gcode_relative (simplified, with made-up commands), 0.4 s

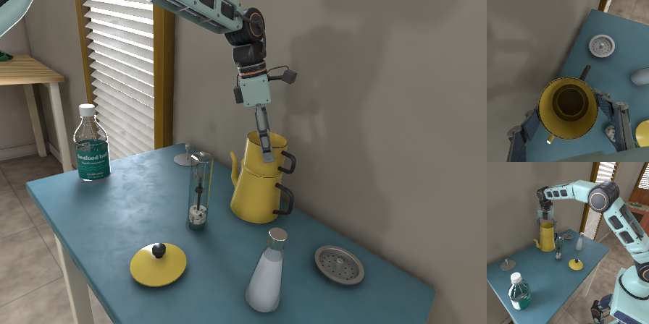R 691 -125 192, 17 -30 -94, -87 -49 0, 102. Base. Camera 97 -380 468, 79 42 -45, 53 -84 14

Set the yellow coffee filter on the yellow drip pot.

G91 G1 X0.0 Y0.0 Z0.0 A-0.2 B0.2 C-0.4 S127.6
